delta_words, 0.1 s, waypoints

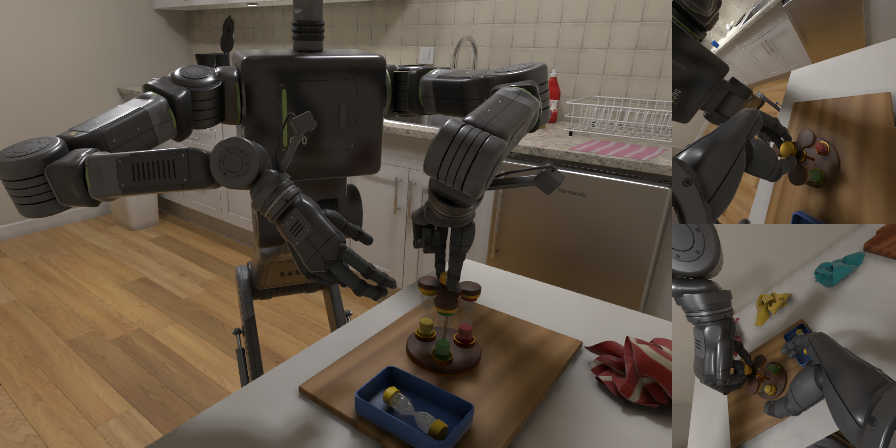R 53 288 624, 76 55 35, 20 31 -93, 80, tips 15 -1 124, 24 94 125, 7 94 125, -10 40 66, -22 39 60. L 162 318 642, 0 100 1, -7 1 -100, 19, tips 17 -31 124, 24 -66 126, 6 -64 125, -10 -43 56, -22 -42 51. Base. Camera 463, 0 35 94, 100 0 0

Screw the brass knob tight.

R right 0 tipaway 0 close 1t500500500i500500500m500500500r500500500l500500500 L up 6 away 1 ccw 1 open 1t501501500i500499500m500499500r500500500l501501501 B500500500
